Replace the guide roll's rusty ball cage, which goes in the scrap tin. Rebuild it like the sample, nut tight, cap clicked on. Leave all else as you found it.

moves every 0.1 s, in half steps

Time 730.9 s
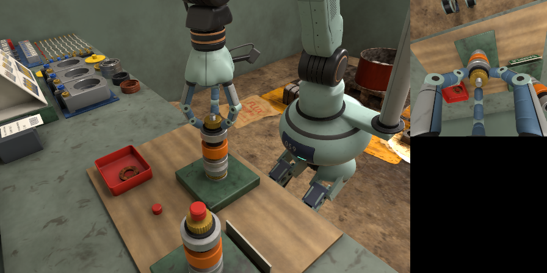C536 R499574368500600500494500400044t500471646i526515646m474515647e559504431

R500500500500392500500
R500500500500392500500
R500500500502392501500
R500500500502390501500
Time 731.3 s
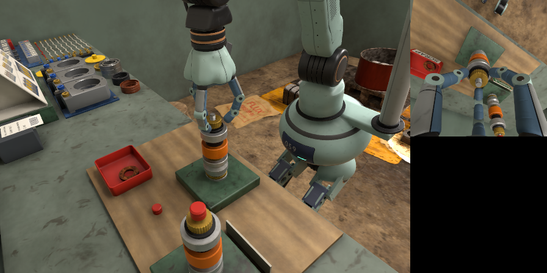C536 R499574368500600500567500426044t500471646i526515646m474515647e559504431

R500500500500392500500
R500500500500392500500
R500500500500392500500
R500500500500394500500
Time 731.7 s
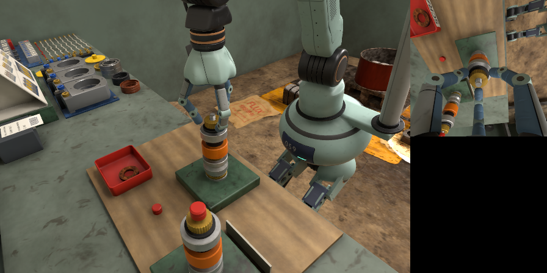C536 R499574368500600500600500499044t500471646i526515646m474515647e559504431

R500500500499394502500
R500500500499416502500
R500500500502458501500
hold
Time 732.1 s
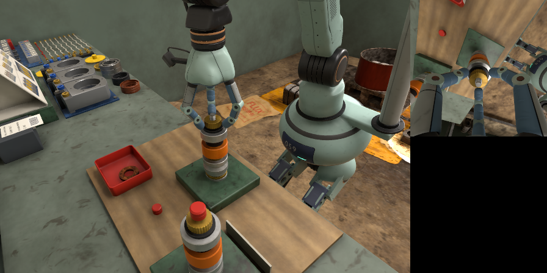C536 R499574368500600499585500552044t500471646i526515646m474515647e559504431

R500500500
hold
R500500500498504499500t500505500i496498500m504498500
R500500500498510499500
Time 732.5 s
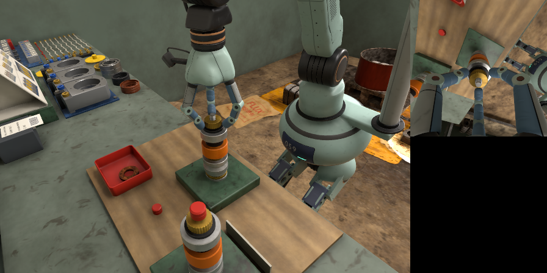C536 R499574368500600500585500553043t500471646i526515646m474515647e559504431

R500500500500514500500t500505500i496498500m504498500
R500500500500518500500t500505500i496498500m504497500
R500500500500520500500t500500501i496498500m504497500
R499500502500520500500t500499500i496498500m504497500
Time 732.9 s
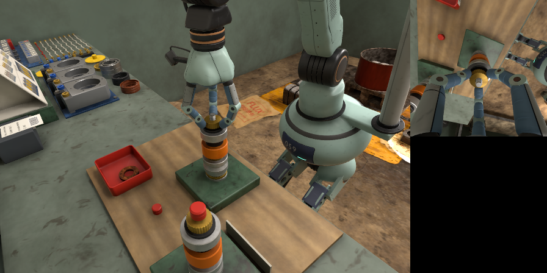C536 R499574368500600500591500542033t500476647i522513647m479513647e559504431

R500500500500528500500t500505498i496497498m505497498
R500500500500544500500t500513495i488494495m513492494
R500502500500566500500t500519492i481490490m520488489
R500500500500588500500t500519491i479490488m521486487
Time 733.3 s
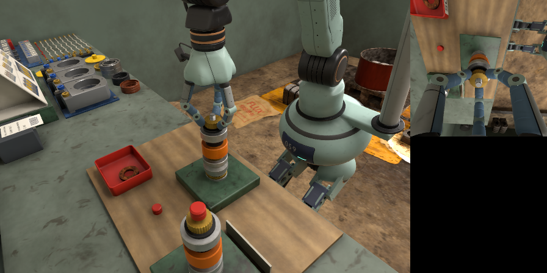C536 R499574368500600500599500510031t500477647i521511646m480513647e559504431

R500500500500606500500t500512495i486493493m514489492
R500500500500610500500t500513495i485493493m515488492
R500500500498610499500t500515493i483492491m517487490
R500500500498610499500t500516492i481491490m519485488
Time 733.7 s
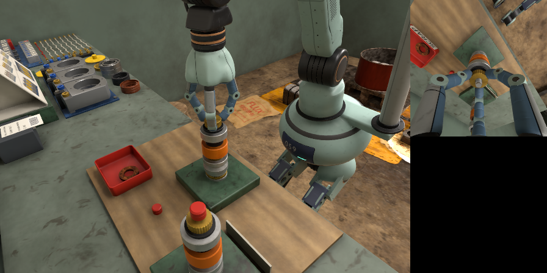C536 R499574368500600500577500436030t500477646i520511646m480513646e559504431

R500500500500612500500t500517492i479491490m520485488
R500500500500612500500
R500498500498610499500
R498498499498612499500
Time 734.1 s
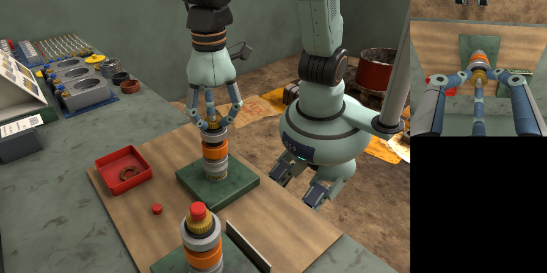C536 R500574368499600500514500401030t500478646i520512646m480513646e559504431

R498500499498610499500
R498500499500608500500
R498498499500610500500
R498498499498612499500
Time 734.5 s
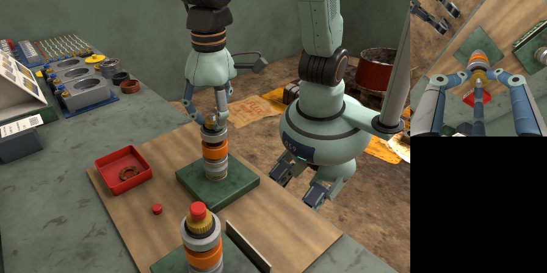C536 R500574368500600501430500429030t500478646i519512646m480512646e559504431

R497500501498612499500
R497500501500612500500
R499498502500610500500
R499498502498610499500i481489489m520486488
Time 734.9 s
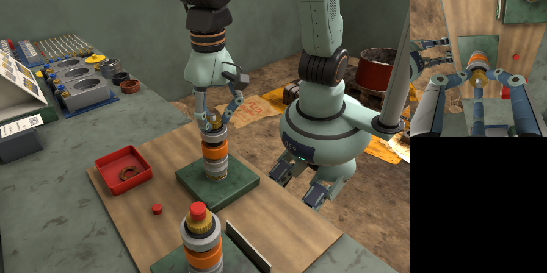C536 R500574368500600501400500494030t500478646i519512646m480512646e558504430

R499500502498610499500
R499498502500610500500
R499498502500610500500
R499498502500610500500
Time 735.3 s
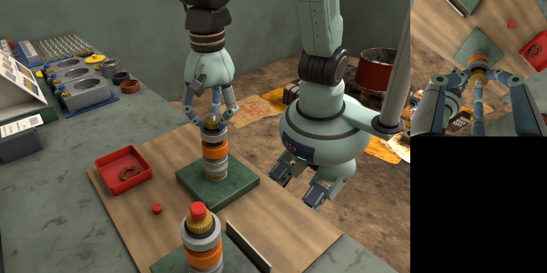C536 R499574368500600500428500569030t500478646i519512646m480511646e558504431

R499498502500610500500
R501498503500612500500
R501498503500612500500
R502498501500610500500
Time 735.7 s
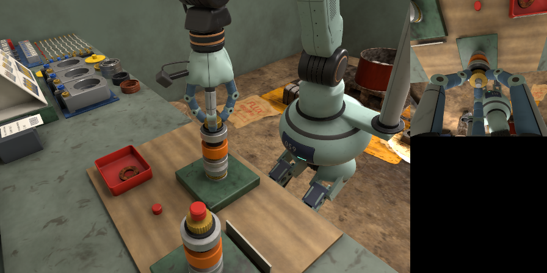C536 R499574368501600500512500599030t500477646i519512646m479511646e558504431

R502498501500586500500
R502498501500542500500
R502498501500512500500
hold
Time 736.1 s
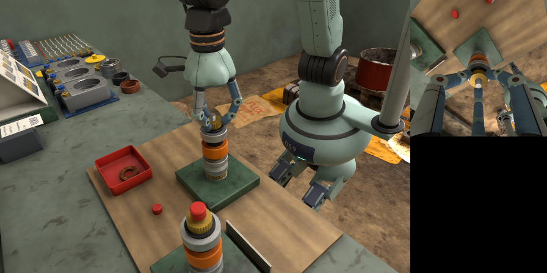C536 R499574368500600500549500587030t500477646i519512646m479511646e558504431

hold
R502498501500484500500t500509497i490494496m511493495
R502498501500464500500t500501500i499500500m501500500
R502498501500432500500t500498500i502501500m498502500
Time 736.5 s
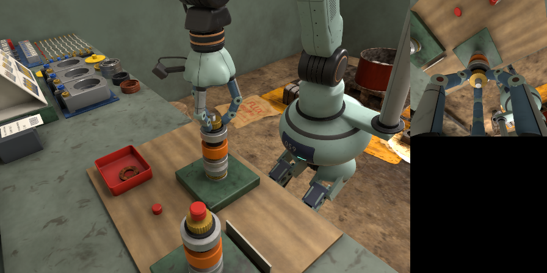C536 R499574368500600500538500592031t500477647i519512646m479511646e559504431

R500500500500406500500t500496500i504502500m497503500
R500500500500394500500t500495500i505502500m496503500
R500500500502390501500t500495499i505502500
R500500500502392501500t500497500i503501500m498502500
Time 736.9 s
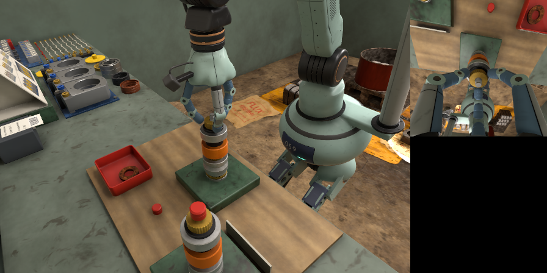C536 R499574368500600500465500594041t500471647i524515646m475514647e558504431

R500500500500392500500
R500500500500394500500
R500500500500394500500
R500500500500392500500
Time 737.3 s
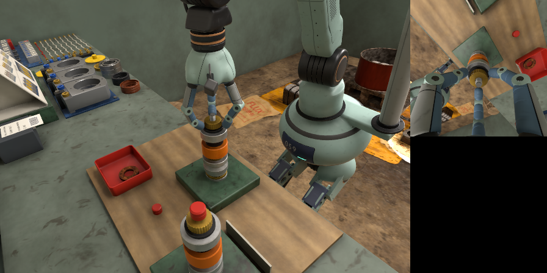C536 R499574368500600500409500540043t500470647i525515646m474515647e559504431

R500500500500390500500
R500500500500392500500
R500500500502392501500
R500500500502392501500
